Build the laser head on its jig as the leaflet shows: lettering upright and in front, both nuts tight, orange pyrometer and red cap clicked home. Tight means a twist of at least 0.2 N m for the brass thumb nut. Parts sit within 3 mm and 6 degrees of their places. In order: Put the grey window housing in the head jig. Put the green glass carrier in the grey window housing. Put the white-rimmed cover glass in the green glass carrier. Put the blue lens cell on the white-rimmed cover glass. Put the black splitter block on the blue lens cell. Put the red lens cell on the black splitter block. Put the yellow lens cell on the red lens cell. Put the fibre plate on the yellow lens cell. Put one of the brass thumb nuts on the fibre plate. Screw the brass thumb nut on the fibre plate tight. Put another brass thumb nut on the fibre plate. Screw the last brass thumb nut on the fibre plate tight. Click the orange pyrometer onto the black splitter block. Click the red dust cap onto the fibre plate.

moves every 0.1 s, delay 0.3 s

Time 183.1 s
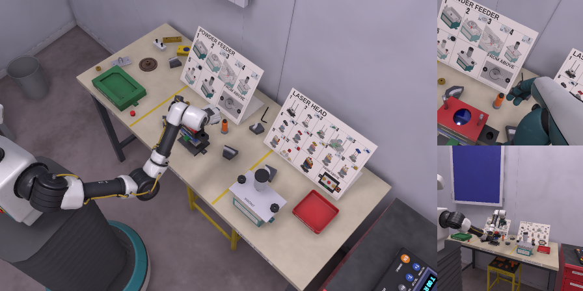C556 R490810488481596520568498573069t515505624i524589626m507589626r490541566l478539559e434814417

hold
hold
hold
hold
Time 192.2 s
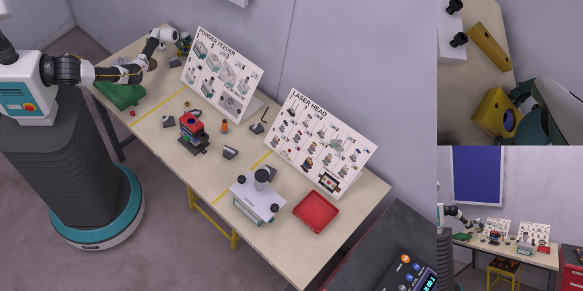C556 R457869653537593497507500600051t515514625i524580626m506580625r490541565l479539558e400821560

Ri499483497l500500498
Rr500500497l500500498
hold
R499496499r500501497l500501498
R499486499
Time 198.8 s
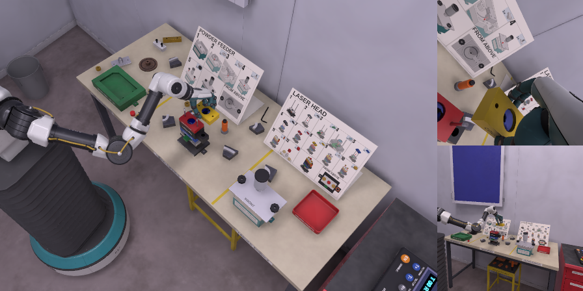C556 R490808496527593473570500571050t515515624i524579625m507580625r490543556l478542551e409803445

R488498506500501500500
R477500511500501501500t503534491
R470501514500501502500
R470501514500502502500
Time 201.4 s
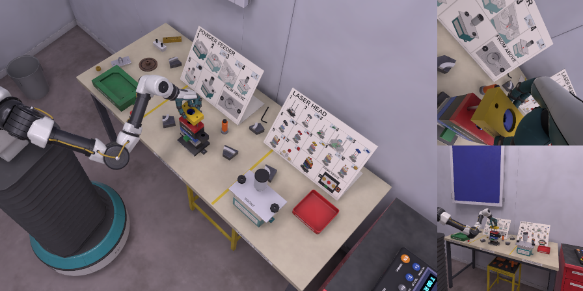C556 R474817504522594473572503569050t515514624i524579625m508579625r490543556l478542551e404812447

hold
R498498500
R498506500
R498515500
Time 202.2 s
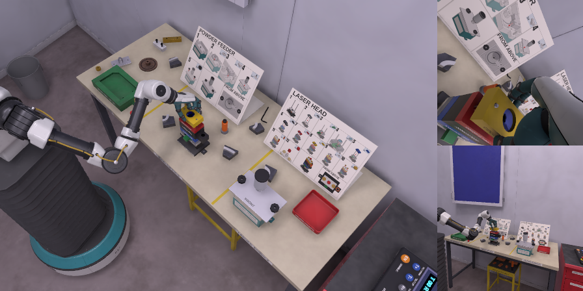C556 R473823504526593473572500569050t516514625i524579625m508579625r490543556l478542551e401815443

hold
hold
R498499500t501518497i499492499m499491498
R498499499500500500500t501500500i500500501m500499500
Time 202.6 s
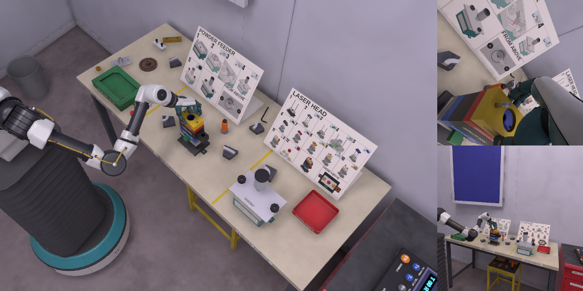C556 R473826504526593474572499569050t516514625i524579625m508579625r490543556l478542551e401816441

Rt500498500i500502500m500502500
Rt500496500i500504500m500504500
Rt500489499i500509499m500510500r500499502l500499501
Ri499511499m499511500r500499504l501497503
Rt500494500i499505500m499506500l501498505
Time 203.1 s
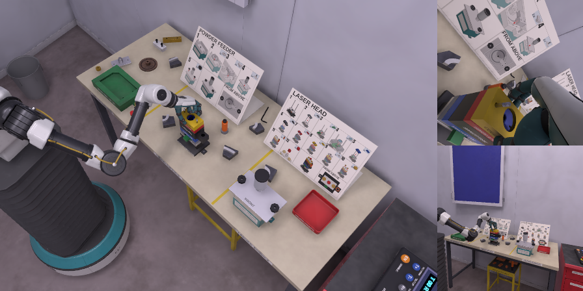C556 R473826503526593474572499569054t516512624i524581626m507582625r490543556l478542551e401816441

Rt499499500m499500500r500499507l500499503
Rt499502500r500499505l500500502
Rt500502500m500498500r500499505l500500502
Ri500499500
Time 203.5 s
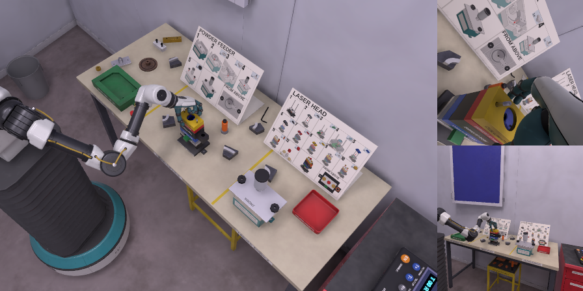C556 R473827503526593474572499569073t516503624i524591625m507591625r490542560l479539555e401816441

hold
R502493498l500500502
R507484493
R510471488
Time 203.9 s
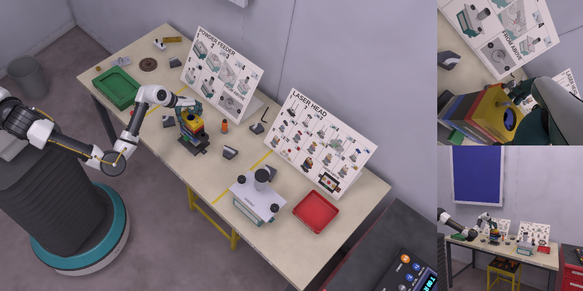C556 R473827503526593474572499569069t515505624i523589625m506589625r490540566l478539557e401816441

R511459487l501500501
R508451490l501500501
R503450495
R499456500501502500500
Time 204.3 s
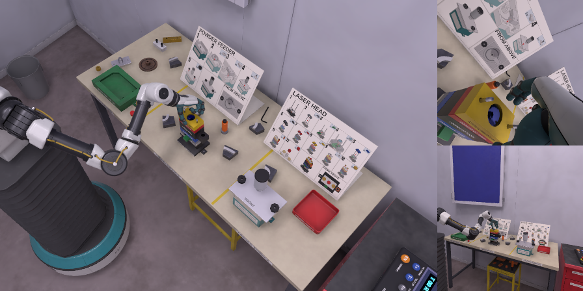C556 R477817499526593474572499569069t515505624i523589625m506589625r490540566l478539559e405808438

R497467503501504501500
R497479504501504501500
hold
R498496500
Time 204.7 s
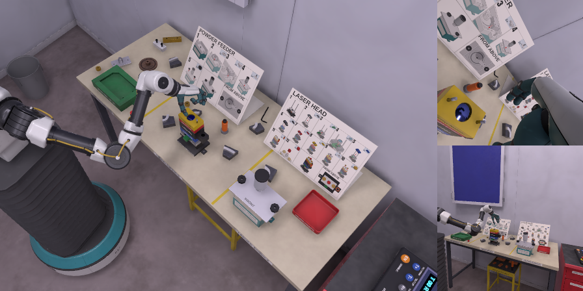C556 R478801498526593474573499568069t515505624i523589625m506589625r490540566l479539559e408803443

hold
hold
hold
Rt500498500i499503500m500494499
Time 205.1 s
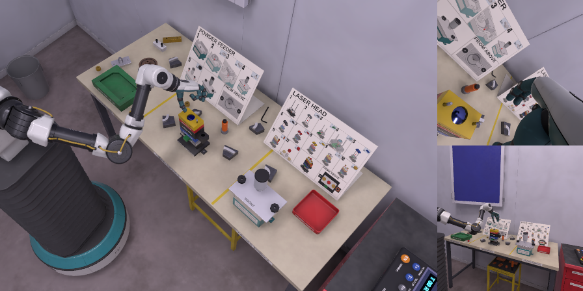C556 R478798499524593474575499566069t515505624i523589625m506589625r490540566l479539559e409803449

Rt500493501i497508501m499475490
Rt500487500i494514499m499461472
Rt500486499i494513498m500463458
Rt500490498i495508497m502478464
Ri497504499
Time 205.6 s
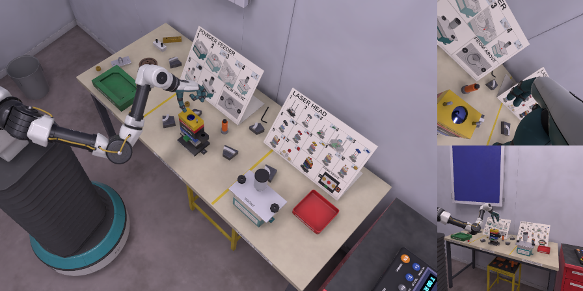C556 R478798499524593474575499566069t515503624i522592626m506581623r490540566l479539559e409803449

Rm500497493
Rm500500495
Rm500501495
hold
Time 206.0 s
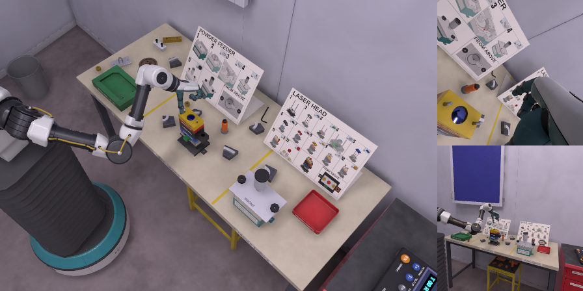C556 R478798499524593474575499566070t515489623i516605624m506543580r490540566l479539559e409803449

hold
hold
B500501500
B501506500
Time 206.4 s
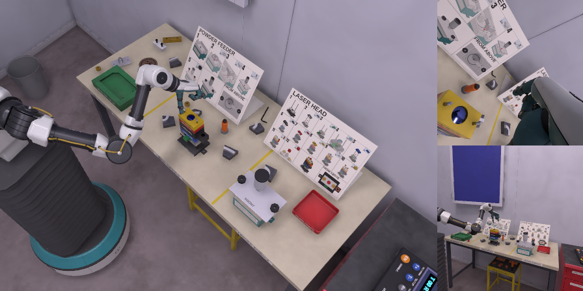C556 R478798499524593474575499566072t515488623i515606624m506544574r490540566l479539559e409803449

B504513500
B506522500
B508531500
B510539500
B511546500
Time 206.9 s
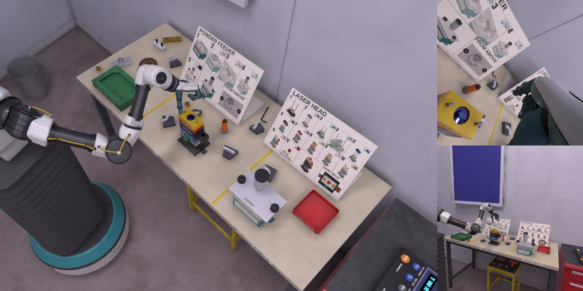C556 R476798500524594474575499566072t515488623i515606624m506544574r490540566l479539559e407803451

B513551499
B515556499
B515560500
B516564500
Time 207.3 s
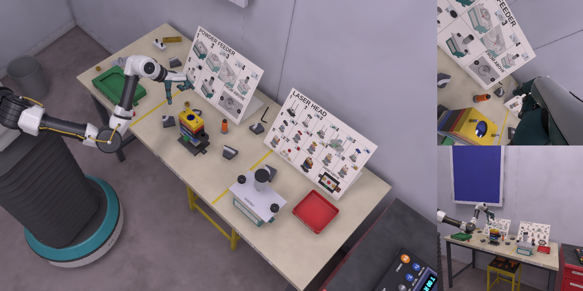C556 R461798515524593474575499566072t515488623i515606624m506544574r490540566l479539559e391804467

B517566500
B517567500
B517567500
B516565499
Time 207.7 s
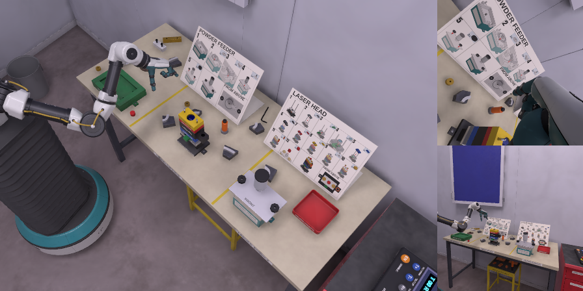C556 R442798534524593474575499566072t515488623i515606624m506544574r490540566l479539559e371803487

B516563499
B515560500
B514555500
B513549500
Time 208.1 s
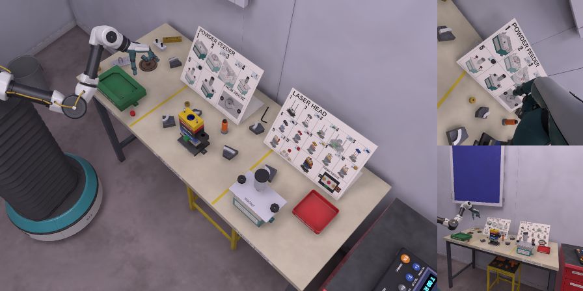C556 R423798553524593474575499566072t515488623i515606624m506544574r490540566l479539559e354803503

B511543500
B509535500
B507528500
B505520500
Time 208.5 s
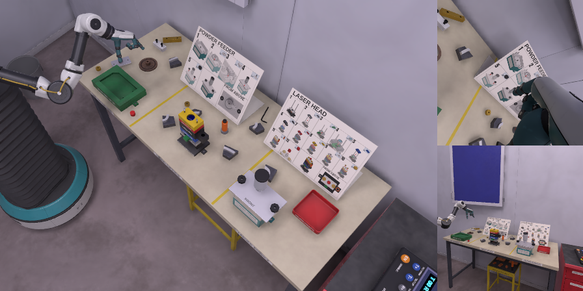C556 R405798571524593474575499566072t515488623i515606624m506544574r490540566l479539559e337803520

B503511499
hold
hold
hold
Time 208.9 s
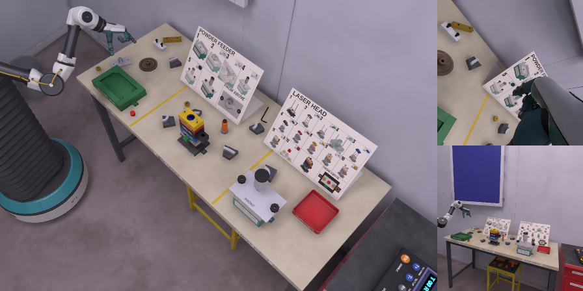C556 R395798581524593474575499566072t515488623i515606624m506544574r490540566l479539559e327803530

hold
hold
hold
hold
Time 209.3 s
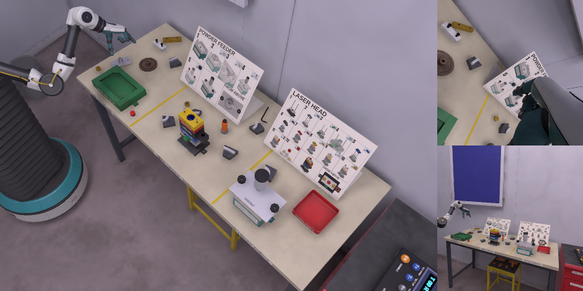C556 R396798580524593474575499566072t515488623i515606624m506544574r490540566l479539559e327803530

hold
hold
hold
hold
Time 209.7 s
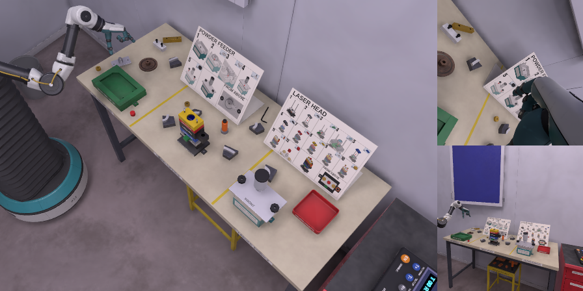C556 R395798581524593474575499566072t515488623i515606624m506544574r490540566l479539559e326803530

hold
hold
hold
hold
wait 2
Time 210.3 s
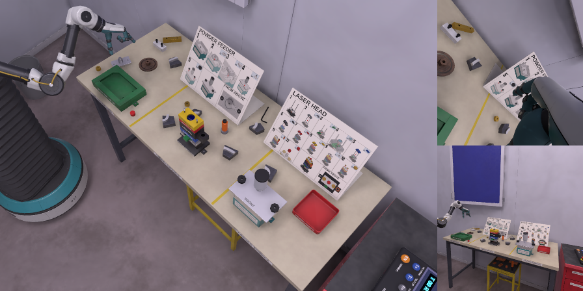C556 R395798580524593474575499566072t515488623i515606624m506544574r490540566l479539559e326803530

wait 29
R494503503502505501500t500510502i500490502
R489509508504511503500t500518502i500483502
R484514515506515504500i500484501
R483515521506516504500t500512500i500489500
R482516523507516504500t500510500i500489500
R483517522507517504500t500513500i500488500
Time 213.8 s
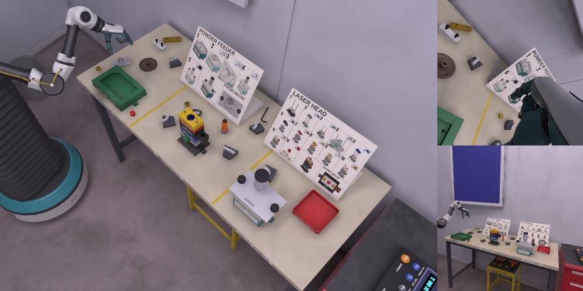C556 R393801582519595475581499558053t515500625i515593626m506544574r490540566l479539559e325805533

R486517518507518503500t500512500i500489500
R488517515507518503500t500510500i500495500
R489517513508517502500t500501500i500495500
R489517512508517502500t500502500
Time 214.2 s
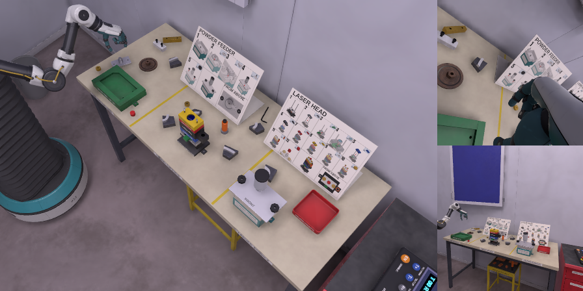C556 R385809592507598483594499535029t515516625i515577626m506544574r490540566l479539559e318814548

R489517512508517501500t500502499i500495499
R489517512507517501500t501509498i501490498m500500498r500500498l500500498
R489517513507517500500t500501500i499500500m500499500r499500500l500500501
R489517513508518500500m500500501l500500501
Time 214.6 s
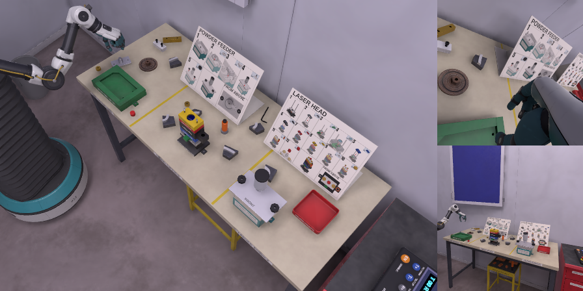C556 R382816597502600492599499514024t515519625i515573626m506544574r490540566l479539559e314818552

R489516512508517499500i499505501r500500501
R488517512508517499500
R488517513508517498500
R488517513508518498500
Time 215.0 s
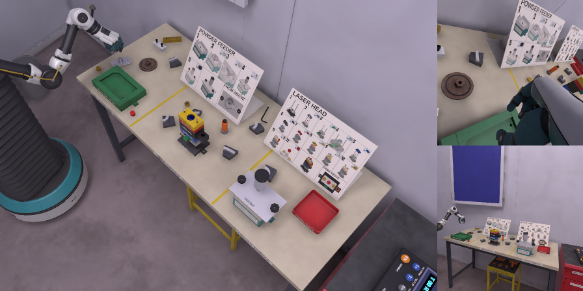C556 R377825604501600504599500486021t515522625i515572625m506544574r490540566l479539560e307824559

R488517513507518497500
R488518513507518497500
R487517513507517496500
R487517513507517496500
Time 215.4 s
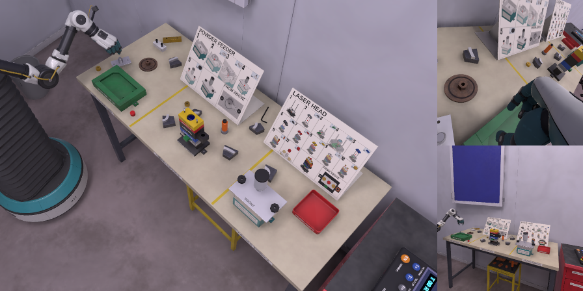C556 R373832609506599514593500462022t515521625i515572625m506544575r490540566l479539560e299828564

R487517513507517495500
R488517513506517495500
R488517513506517495500
R487518514506518495500
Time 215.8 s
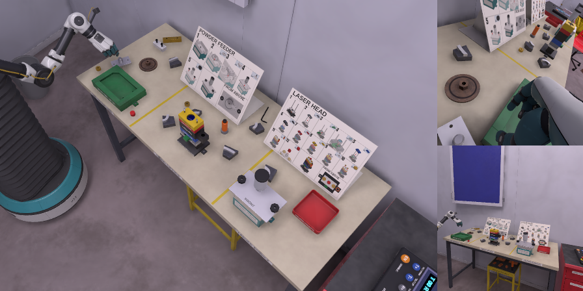C556 R369839614514597520582500443022t515521625i515572625m506544575r490540566l479539560e293830567

R487518514506518494500
R488516513505517494500
R489515512504515494500
R490514511504514494500
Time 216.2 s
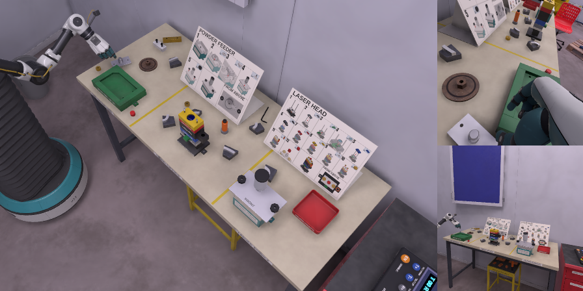C556 R365847620526594523566500425022t515521625i515572625m506544575r490540566l479539560e285832573

R491512509503512495500
R492509508502510496500
hold
hold
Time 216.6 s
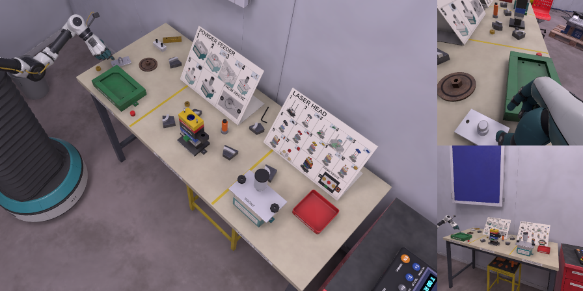C556 R361854625540589521547500412022t515521625i515572625m506544575r490540566l479539560e279831579

R499498499
hold
hold
R507507504
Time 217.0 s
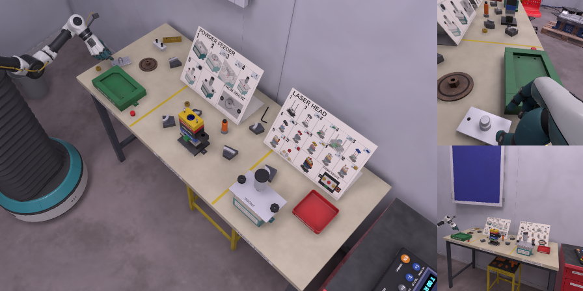C556 R361855626542588520543500410022t515521625i515572625m506544575r490540566l479539560e278830580

R516516509
R519521510
R516520509
R510517505
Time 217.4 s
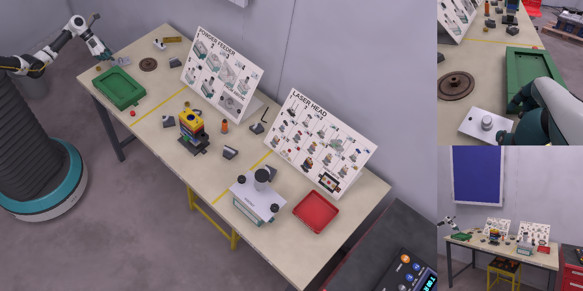C556 R364859628542589520543500410022t515521625i515572625m506544575r490540566l479539560e281828582

R505513503
R501507501
hold
hold
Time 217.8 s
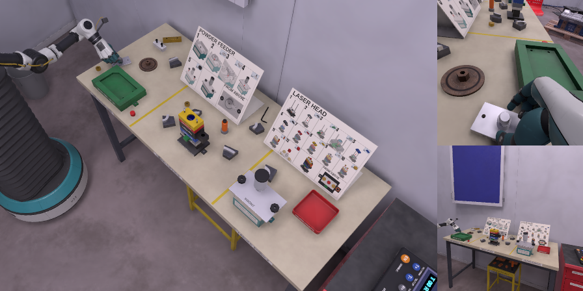C556 R369867631542589520543500410022t515521625i515572625m506544575r490540566l479539560e284824584

Rt500507500i500495500
hold
Rt500507500i500495500
Rt500506500i500494500
Rt500505500i500495500
